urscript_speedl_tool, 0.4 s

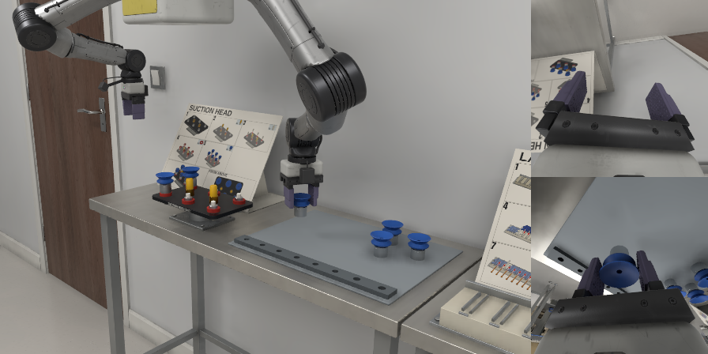R 92 399 1250, 0 100 0, 96 0 30, 51. L -437 258 1745, 0 100 0, -50 0 86, 94. Base. Camera 489, 0 26 97, 100 -1 0

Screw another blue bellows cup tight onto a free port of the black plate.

speedl(in_tool([0.158, -0.116, -0.055, 0.01, 0.01, -1.72]), a=5) # right
rq_move(144) # right
speedl(in_tool([0.000, 0.000, 0.000, 0.00, 0.00, 0.00]), a=5) # left
rq_move(0) # left
set_base([0.000, 0.000, 0.000])
